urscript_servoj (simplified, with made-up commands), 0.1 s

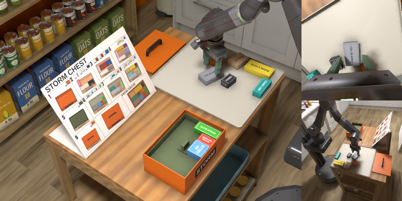R joints 1 49 83 0 49 -70, 588 -79 69, 0 0 -100, 94 -35 0, 64. Torso joints 506. Camera -40 1092 1215, 44 -54 -71, -80 -60 -4
servoj([0.0237, 0.8476, 1.4415, -0.0065, 0.8510, -1.2300])
rq_move(107)
set_torso([0.506])

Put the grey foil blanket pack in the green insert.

servoj([0.0259, 0.8636, 1.4427, -0.0063, 0.8342, -1.2322])
